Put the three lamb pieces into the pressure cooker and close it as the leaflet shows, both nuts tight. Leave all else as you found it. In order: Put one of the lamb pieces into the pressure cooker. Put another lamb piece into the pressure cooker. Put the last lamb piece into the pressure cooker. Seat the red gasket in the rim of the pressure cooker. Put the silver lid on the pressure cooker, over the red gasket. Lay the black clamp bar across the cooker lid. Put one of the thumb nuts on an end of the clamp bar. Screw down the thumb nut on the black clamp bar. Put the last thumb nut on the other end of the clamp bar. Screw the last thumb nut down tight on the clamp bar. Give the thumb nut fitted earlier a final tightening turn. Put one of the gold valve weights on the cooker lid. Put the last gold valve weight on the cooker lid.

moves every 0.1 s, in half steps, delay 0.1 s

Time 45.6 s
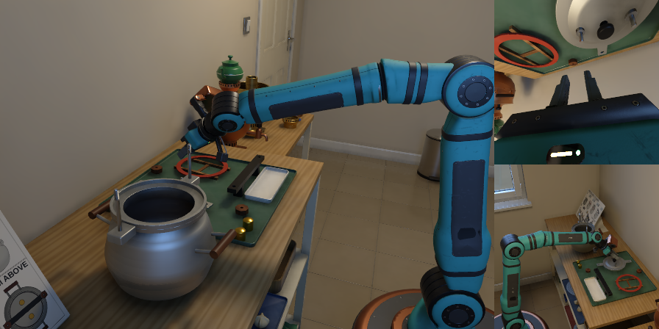C525 R465620527444568548438504422029

R501568606505506520500
R501558582
R501546560501502506500
R499526534
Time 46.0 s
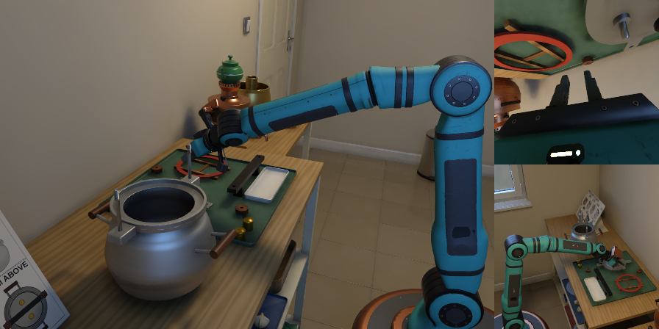C525 R465630542440562550436500423029

hold
hold
hold
hold
hold
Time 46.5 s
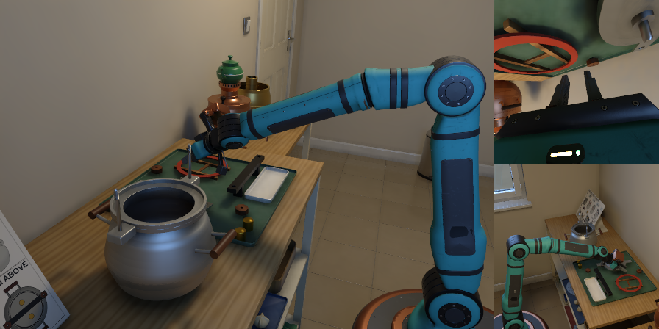C525 R465632544440562551435500424029

R502498499
R501500497
hold
hold
R501498497
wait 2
E507501
E526501
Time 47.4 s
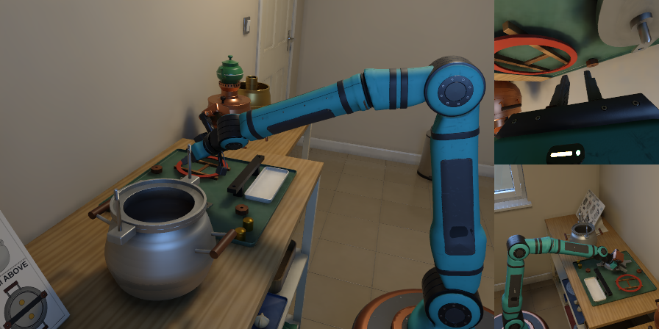C525 R464632543440562551435500424029

E555501
E588500
E619500
E643500
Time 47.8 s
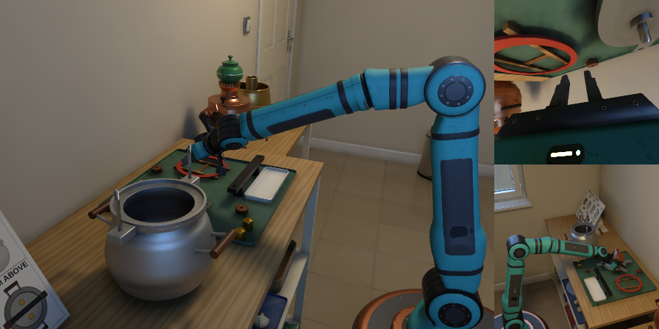C525 R464632543440562551435500424029

E659500
E664500
E658500
E642500
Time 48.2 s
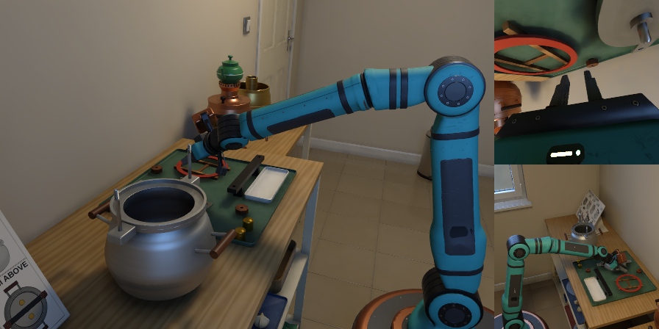C525 R464632543440562551435500424029

E617500
E584500
hold
hold
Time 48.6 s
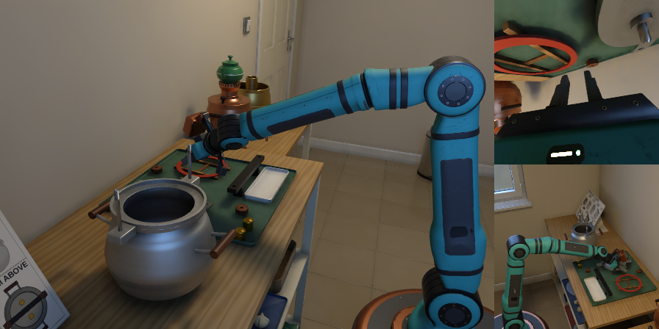C525 R464632543440562551435500424029

hold
hold
hold
hold
hold
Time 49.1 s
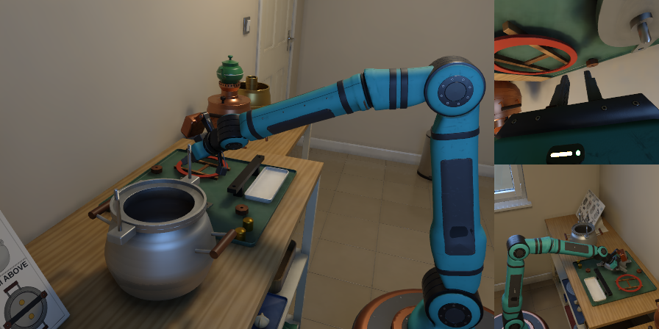C525 R464632543440562551435500424029

R495516504
R489534509
R483550514
R482552516
R485544513
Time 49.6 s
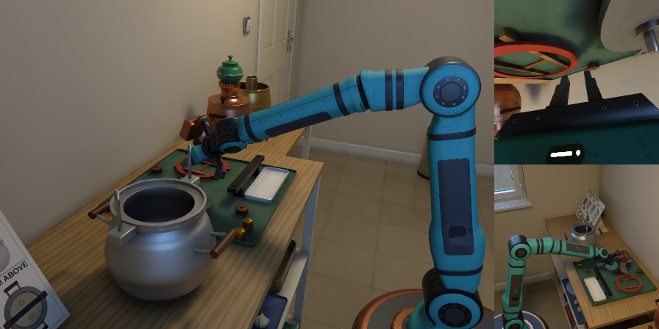C525 R463637545440562551435500424029

R488536510
hold
hold
R501502502
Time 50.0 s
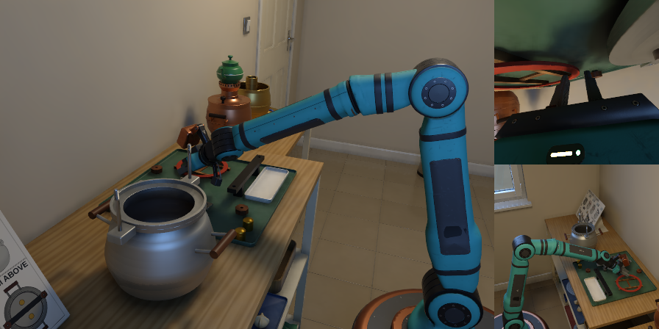C525 R461643547440562551435500424029

hold
hold
R502498499500500500471
hold
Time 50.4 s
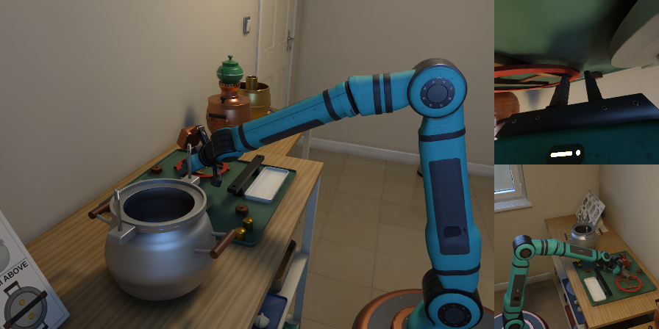C525 R461643547440562551435500424029

hold
hold
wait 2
R502474499
R500448497
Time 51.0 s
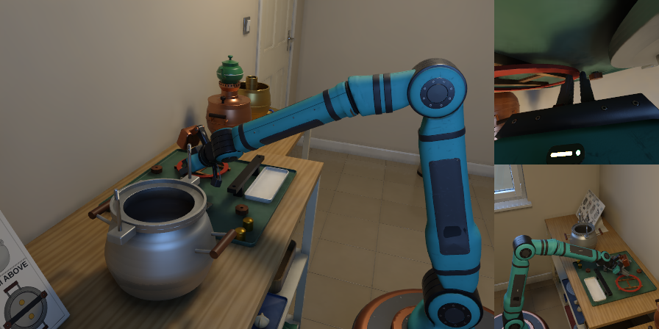C525 R461643547440562551435500424013

R501414486501498502500
R504390471
R506374448501494502500
R505370428500492500500
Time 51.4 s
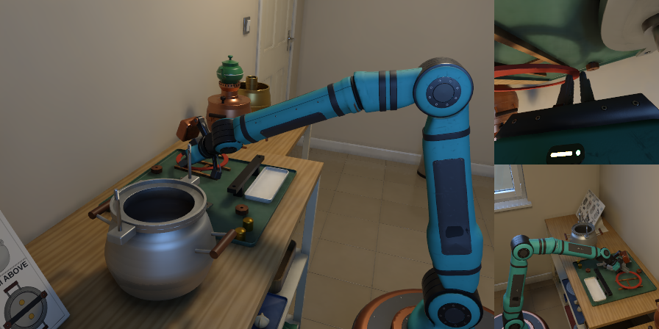C525 R461631544439561550436500423013

R504372411500486500500
R505376401500484500500
R504382392498480501500
R503386388498478501500
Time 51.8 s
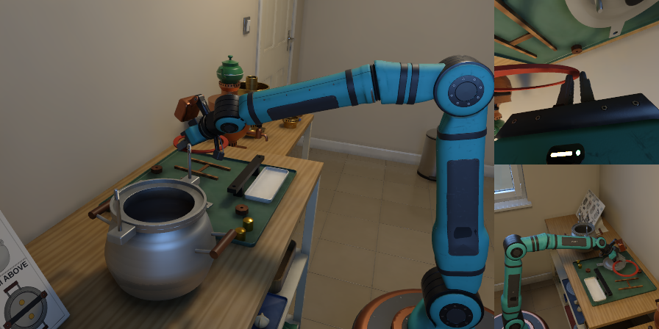C525 R461612531436561547441500419013

R504390382498476501500
R503394380498476501500
R505398376498476501500
R505400374498478501500
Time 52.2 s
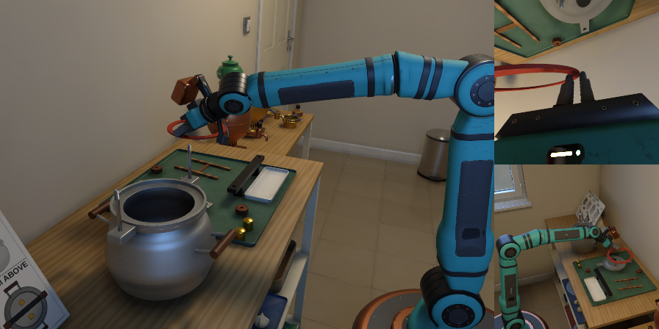C525 R461596513431561538451499413013

R505404372498478501500
R506406367498476501500
R506412364498476501500
R505416362498476501500
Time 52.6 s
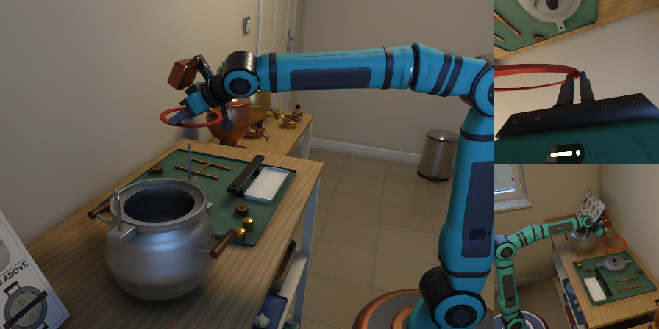C525 R462582494427561529462498408013

R507420361498476501500
R508424359498476501500
R507430356498476501500
R506434352498476501500
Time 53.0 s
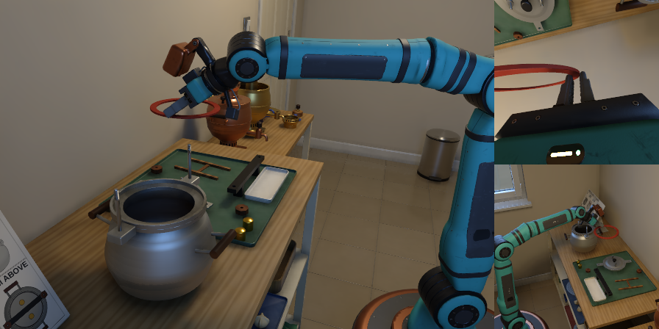C525 R463570472424561520473498404013

R506444350498478501500
R508452348498476500500
R508464345498478500500
R510476344498476500500
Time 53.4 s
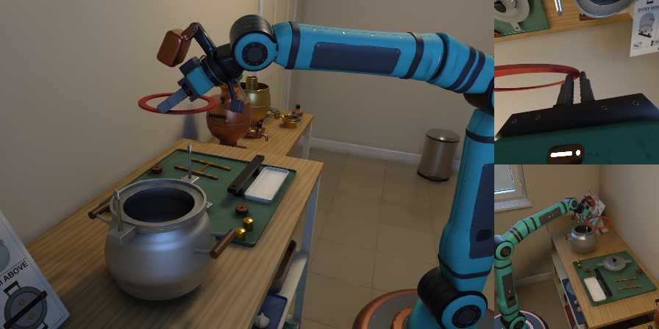C525 R463561449422562510485497401013

R509494343498476500500
R509516346498476500500
R509546357498478500500
R508576372498480500500
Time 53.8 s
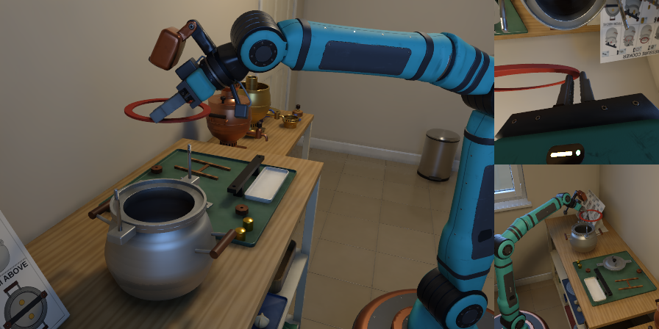C525 R464561425421561500497497400013

R506604396498482500500
R505622420498484500500
R504630446500488500500
R504624468500492500500
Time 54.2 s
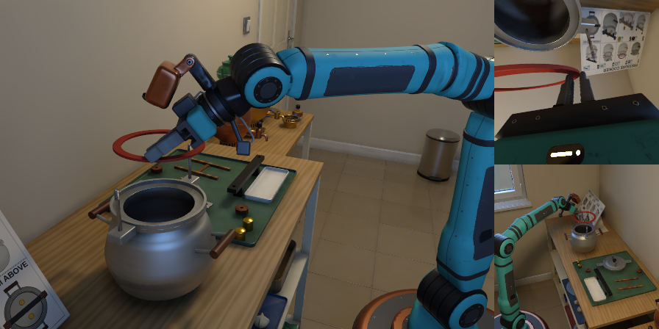C525 R465576409421561492507496400013

R505602484
R505576492
R504544498
hold
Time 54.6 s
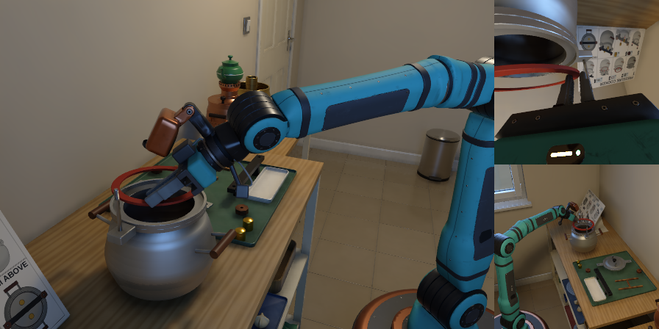C525 R465592406422561490509496400013

hold
hold
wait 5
R504496504
hold
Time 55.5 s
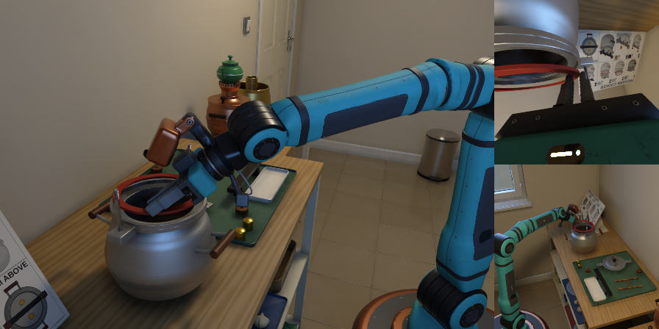C525 R465594406422562490509496401013

hold
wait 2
R504508500
R504516500
R504522500
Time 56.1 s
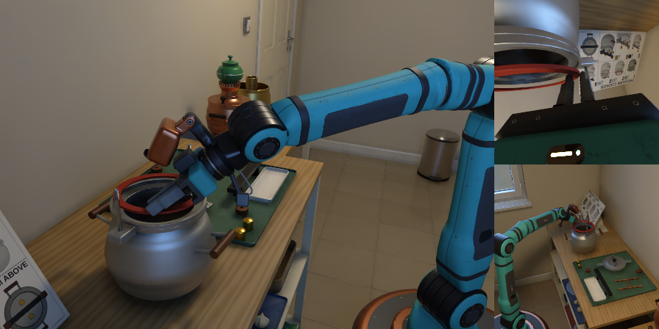C525 R465595406422562490509496401013

R502520502
R502514502
R502506502500500500512
hold
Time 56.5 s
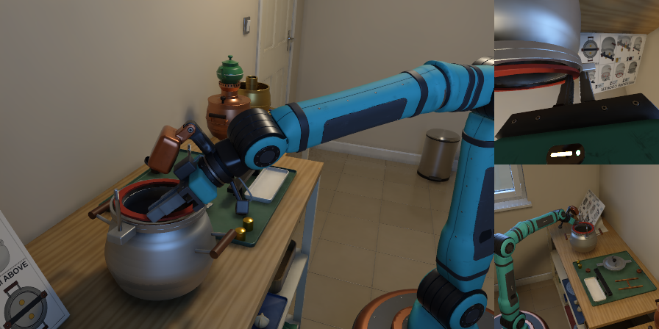C525 R465598406422561490509496401016

hold
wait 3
R504476502
R504452504
R510424523500502502500
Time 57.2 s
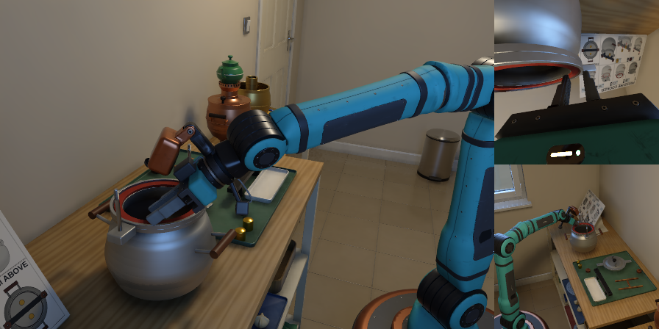C525 R465597406422562490509496400025

R514408547500506502519
R521404580500512502500
R525410606500518500500
R527422630502526500500
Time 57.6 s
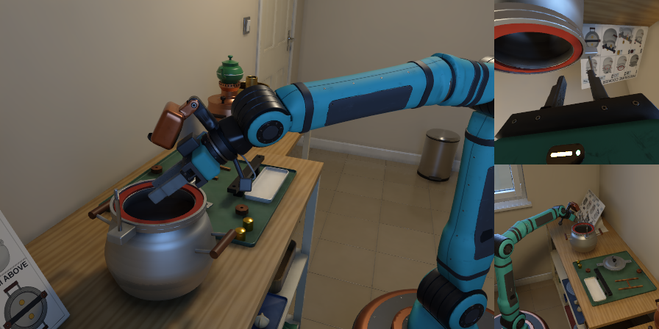C525 R467585413421561493506496400044

R530438643502530502500
R526456652502534502500
R524470657502534502500
R519486659502536502500
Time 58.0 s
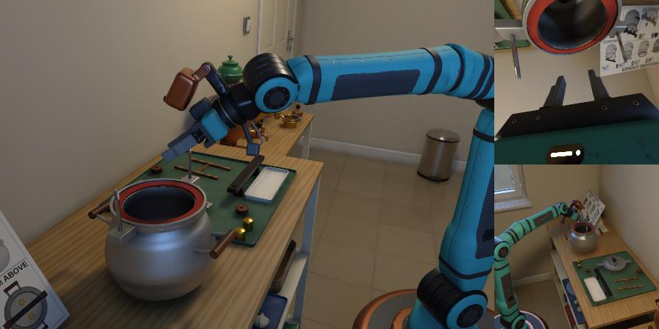C525 R471575434421561505491496400044

R515502661502536502500
R512520660502536502500
R506536656502536502500
R500552651504536501500
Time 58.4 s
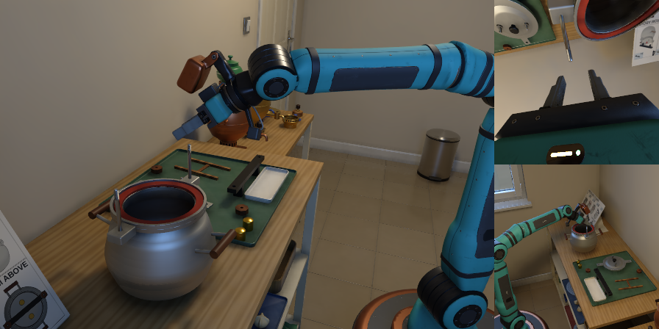C525 R473576459423560520473497404044

R492568643504536499500
R485584635504536499500
R480596625503536501500
R476606615503536501500
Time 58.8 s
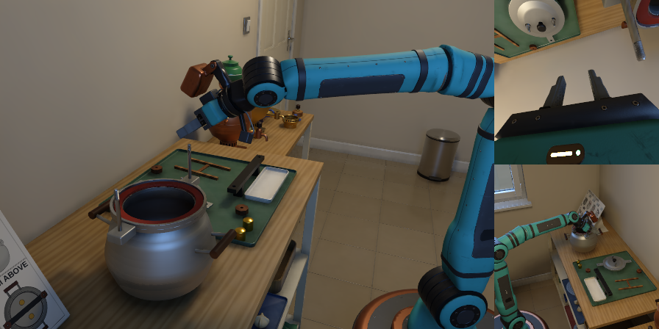C525 R471586480428560535456498410044

R473612603503534501500
R468622591503534501500
R465624582503530501500
R466622569503524500500
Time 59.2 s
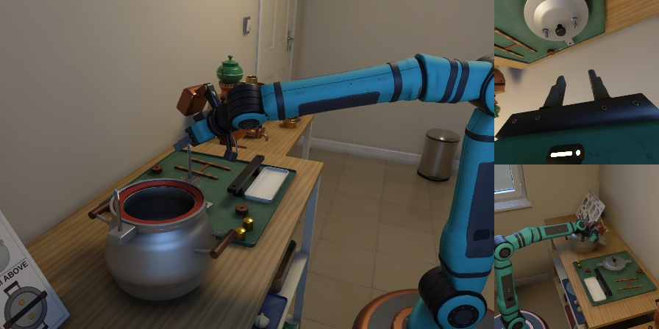C525 R467603496435559548440499420044

R467610556503518500500
R472588541
R480566528
R488540516
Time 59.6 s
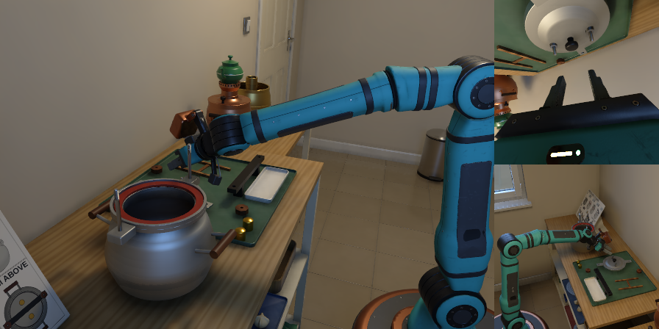C525 R461620505440558554433500426044

hold
R500506503
hold
hold
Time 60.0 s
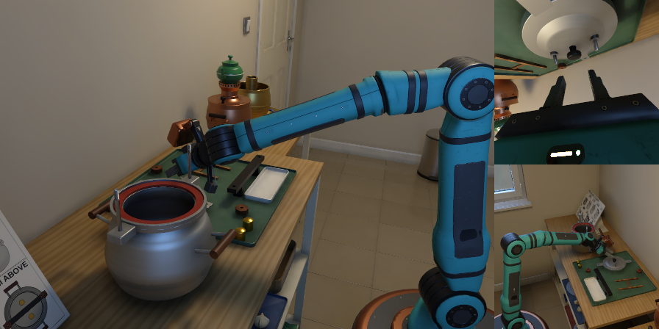C525 R460624506440558555433500426044

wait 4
R501498499
hold
hold
R494516505
R487534509
R481550515
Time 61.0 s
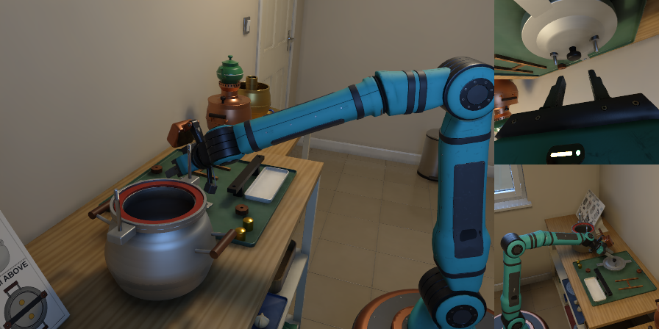C525 R460625506440558555433500426044

R481554518
R485546516
R490536512
R494522508
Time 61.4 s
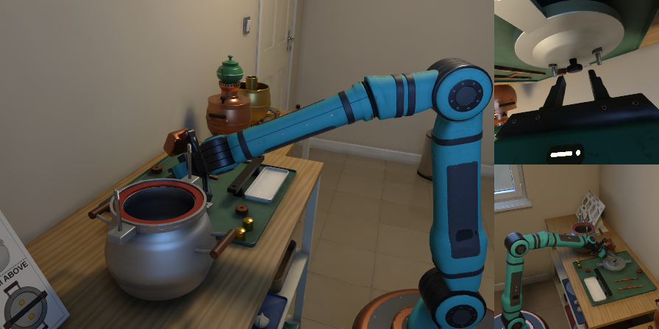C525 R457633509440558555433500426044

hold
hold
hold
R501498501500500500460
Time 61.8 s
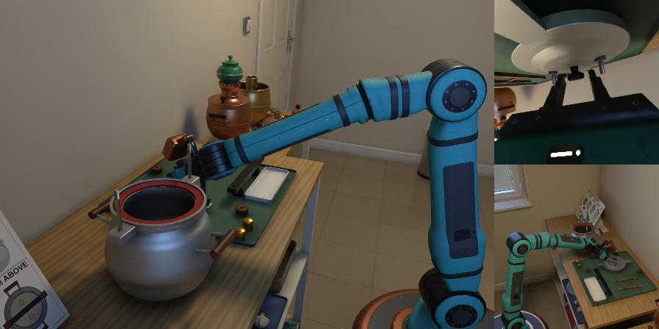C525 R456636509440558555433500426044

R501498501500500500460
R503498500500500500469
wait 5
R501476501
R501450501
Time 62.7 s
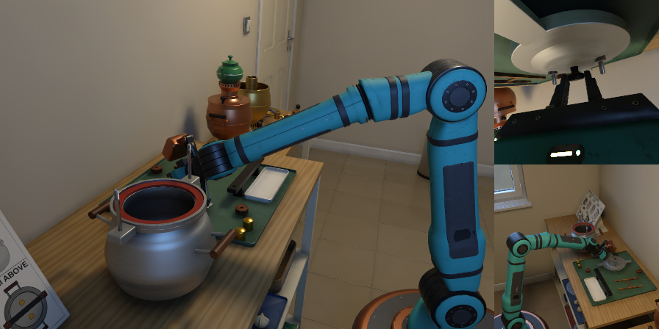C525 R456636509440558555433500426029

R501412501
R504382499
R503358492501494501500
R504348483501484501500
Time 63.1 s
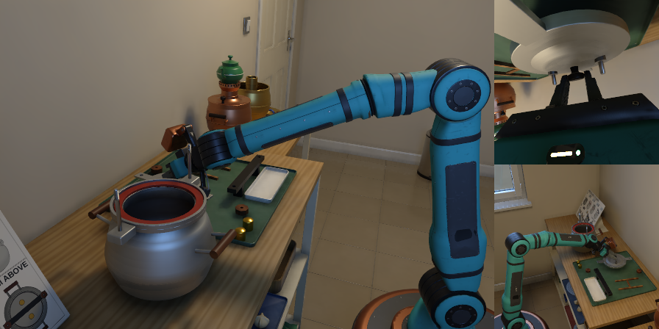C525 R456624509440559554433500426029

R501344469501468501500
R502346453500454503500
R501356438500442503500
R503364424501436502500
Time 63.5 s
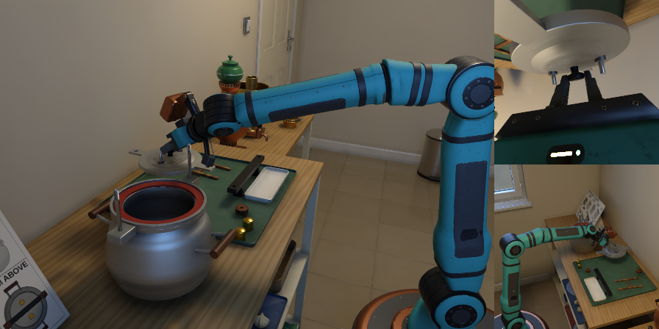C525 R456602505433559544445500416029

R503372412501430502500
R506378402501428502500
R507384388501426504500
R510388377501424504500
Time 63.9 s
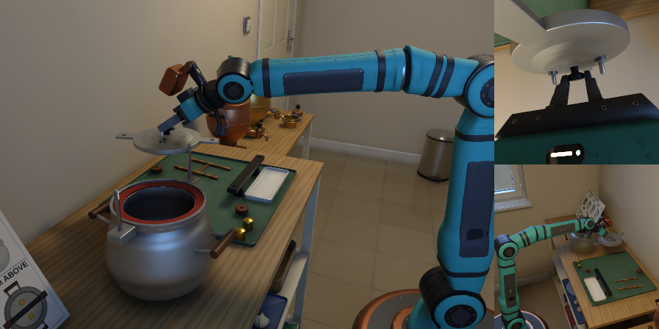C525 R456583491422560517479500402029

R514398368501424504500
R516406361500422502500
R516416354500422502500
R520424347500422502500
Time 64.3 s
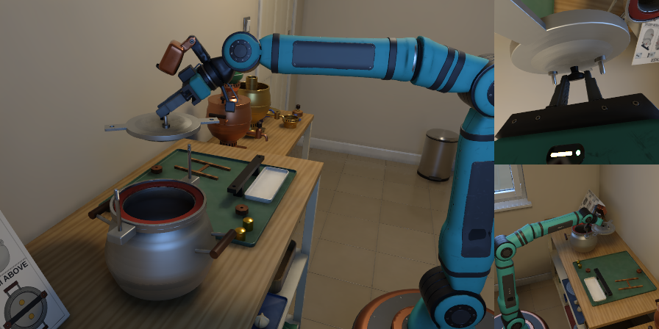C525 R458568471421559485518500402029

R521438343500422502500
R524450339497422501500
R526470340497426501500
R525492345497432501500
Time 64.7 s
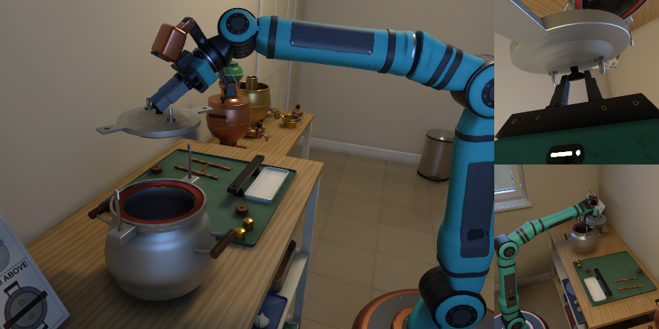C525 R461559447433559455556500417029

R520522366499446502500
R517548394499460501500
R513560430500476500500
R510562462500486500500
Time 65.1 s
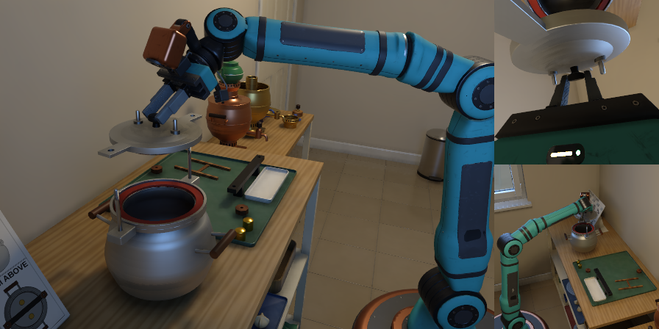C525 R463563427448558438577501436029

R507544484
R505526496
hold
hold
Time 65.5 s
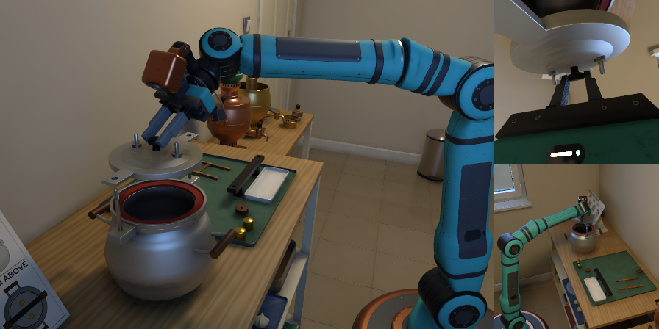C525 R464570424451558436580501440029

hold
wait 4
R505494504
hold
hold
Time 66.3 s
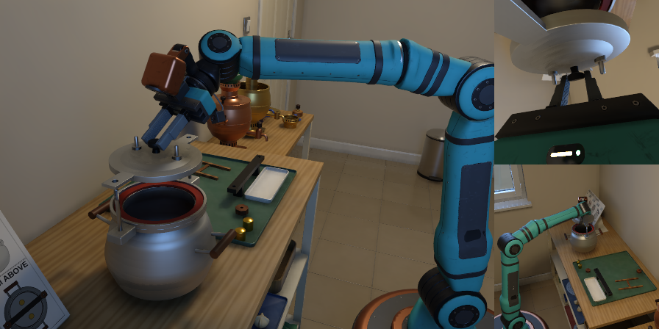C525 R464571424451559436580500439029

hold
R502494503
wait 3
R504494502
R504498502497502500500
R504502502
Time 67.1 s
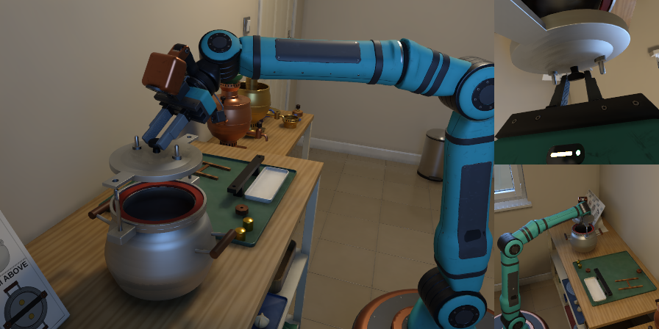C525 R464571424451559436580500439029

R504506502
R504508502
R504510502
R504510502
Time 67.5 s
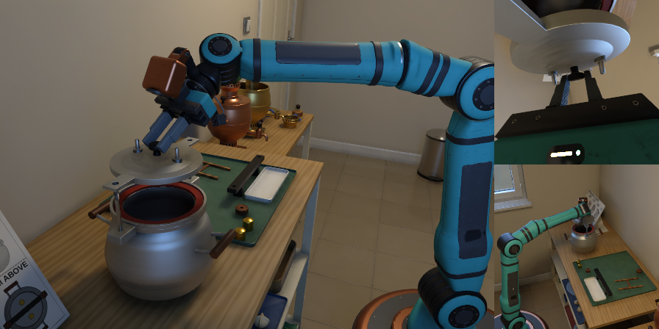C525 R464573424450558436579499439029

R504510502
R504510502
R504510502
R504508502
